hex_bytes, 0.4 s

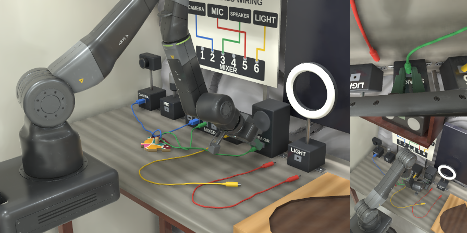R 213 636 1384, 55 70 46, -65 1 76, 11. Base. Camera 679, -1 36 93, 100 3 0

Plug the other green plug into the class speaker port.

8508067BB800800800FFF80B801806
